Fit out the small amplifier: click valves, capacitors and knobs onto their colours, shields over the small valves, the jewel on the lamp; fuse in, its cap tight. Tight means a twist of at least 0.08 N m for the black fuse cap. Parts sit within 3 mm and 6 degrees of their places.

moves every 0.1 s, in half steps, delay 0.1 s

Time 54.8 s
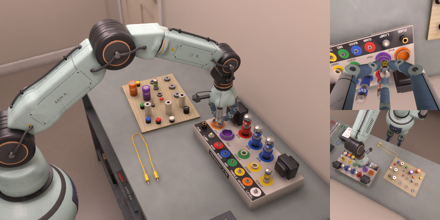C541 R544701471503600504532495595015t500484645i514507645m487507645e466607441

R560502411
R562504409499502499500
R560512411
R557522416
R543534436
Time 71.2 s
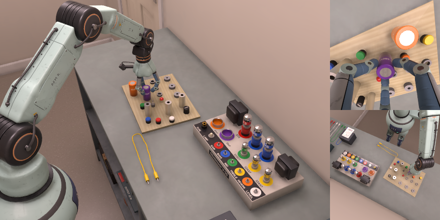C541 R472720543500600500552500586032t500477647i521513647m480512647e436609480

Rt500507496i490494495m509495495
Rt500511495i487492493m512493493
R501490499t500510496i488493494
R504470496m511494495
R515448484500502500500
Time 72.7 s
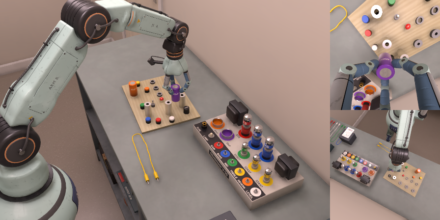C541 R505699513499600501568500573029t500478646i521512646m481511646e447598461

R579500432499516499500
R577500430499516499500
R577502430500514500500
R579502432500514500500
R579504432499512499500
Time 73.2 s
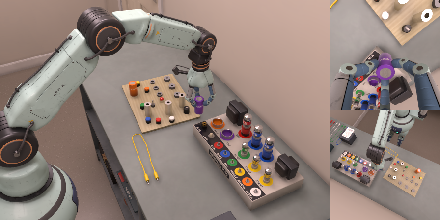C541 R527700494499600500578500562029t500478646i521512646m481511646e457603453

R579506432499512499500
R577510430500510500500
R569516439501506499500
R552520453
R531518472
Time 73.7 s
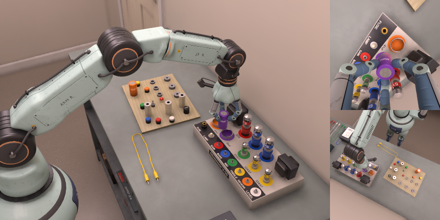C541 R546703477499600501583500555029t500478646i521512646m481511646e469614445

R514510489499500499500
hold
hold
hold
hold
R499506501t500517492i478486487m520489489
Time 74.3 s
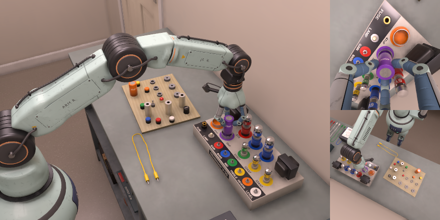C541 R549704474500600500583500555029t500478646i521512646m481511646e471617444

R500514503501500501500t500529483i465479473m533482475
R500520503t500535476i459476462m540477464
R500524500t500535476i458476461m540477464
R500526500
R500526500
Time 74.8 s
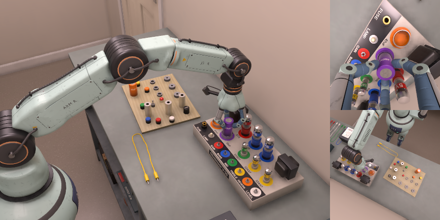C541 R549708475499600501583500555027t500479645i520511645m482511645e472619444

R500524500
R500532500
R501534501i459476464m540476463
hold
hold
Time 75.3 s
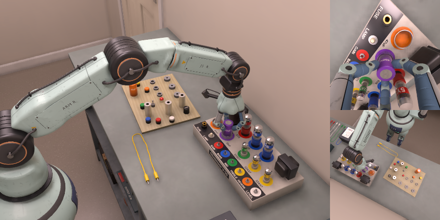C541 R549711474500600501583499555027t500480644i520511644m482511644e473620444

R500518503t500519491i476486486m524486486
R500508503t500501500i499500500m501500500
R501506501t500498500i501501500m499501500
R501504501t500496500i503502500m497502500
R500484503
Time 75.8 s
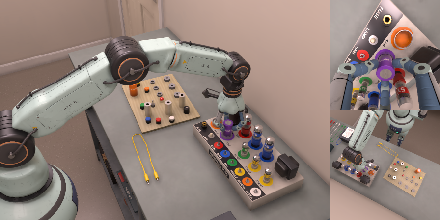C541 R549711474499600501583500555032t500477645i522512645m480512645e472620444

R500454503t500500499i499500500m501500500
R493422504500494500500t500496501i503502501m495503501
R483410511500488500500t500494501i504502501
R458430534500484500500t500494502m494503501
R430462557499480501500t500496501i503502501
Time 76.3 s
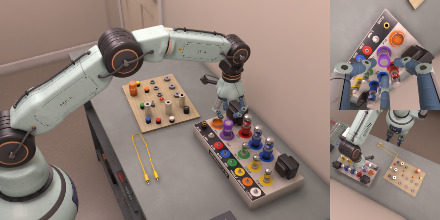C541 R547694477500600501580500560042t500471645i525515646m475515646e469613444

R416484571499478501500t500498501
R413494571500476500500
R414500570500474500500
R413502571500474500500
R413502571500474500500m499500500
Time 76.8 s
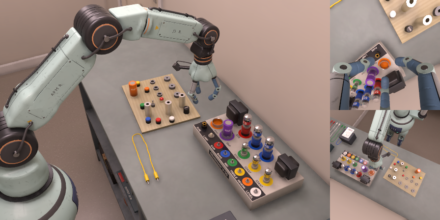C541 R524691495500600500565500576047t500468647i527516647m473516646e456600450

R416500571500472500500
R414500570500470503500
R413500571500472503500
R413500571500472500500
R413500571500470500500
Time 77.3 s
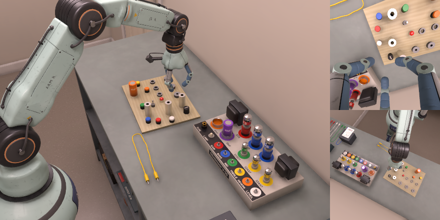C541 R498691516500600500540500592048t500468647i527516647m472516646e442594459

R413502571501472501500
R416506571501474501500
R416512571500474500500
R416516571500476500500
R416524568501478501500
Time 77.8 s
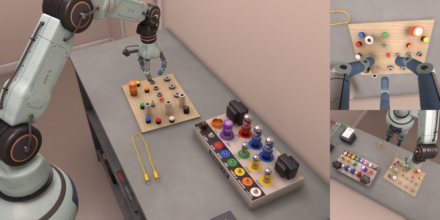C541 R477693534500600499518500598048t500468647i527516647m472516646e435594466

R418532566501480501500
R425550561501482501500
R437564553500486500500
R459568536500492500500
R480560517
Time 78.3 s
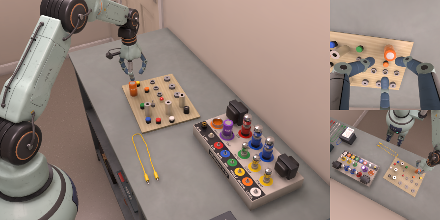C541 R458706550500600499502501600048t500468647i527516647m472516646e428601478

R493536504
hold
R500500500
hold
R501504499
R501520501
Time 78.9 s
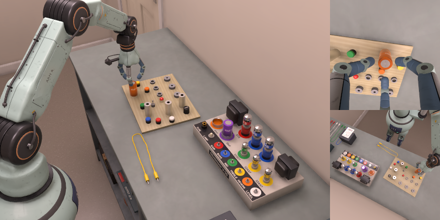C541 R456712551500600500502500600048t500468647i527516647m472516646e427605482

R501534501
R500538503
R500532500
R500518500
hold
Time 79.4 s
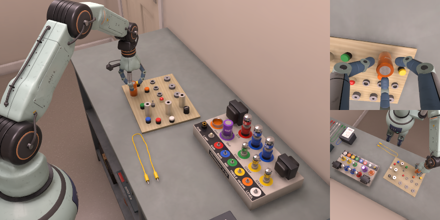C541 R456719551500600500502500600048t500468647i527516647m472516646e429609484

hold
Rt500506500i495497500m504498500
Rt500512500i490494500m510495500
Ri490494500m510495500
Rt500502499i497498499m502499499
